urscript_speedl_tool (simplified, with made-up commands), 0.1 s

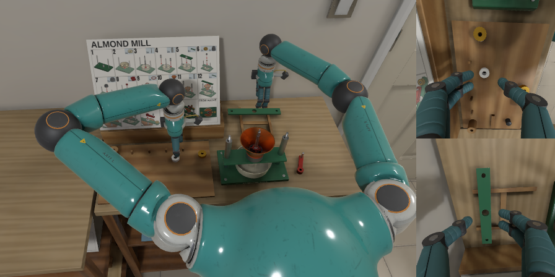R 214 805 868, 0 100 -1, 4 -1 -100, 46, tips 0 -32 146, 12 31 147, -12 30 147. L -85 797 629, 0 100 0, 7 0 -100, 43, tips 0 31 146, 12 -29 147, -12 -29 147. Base. Camera 890, 2 77 64, 100 -2 0

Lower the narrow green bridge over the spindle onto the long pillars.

right: speedl(in_tool([-0.027, 0.003, 0.066, 0.00, 0.00, 0.00]), a=5)
right: rq_move(161)
right: set_thumb([0.000, 0.000, 0.000])
right: set_index([0.000, 0.000, 0.000])
right: set_middle([0.000, 0.000, 0.000])
left: speedl(in_tool([-0.012, 0.002, 0.076, 0.00, 0.00, 0.00]), a=5)
left: rq_move(168)
left: set_thumb([0.000, 0.000, 0.000])
left: set_index([0.000, 0.000, 0.000])
left: set_middle([0.000, 0.000, 0.000])
set_base([0.000, 0.000, 0.00])
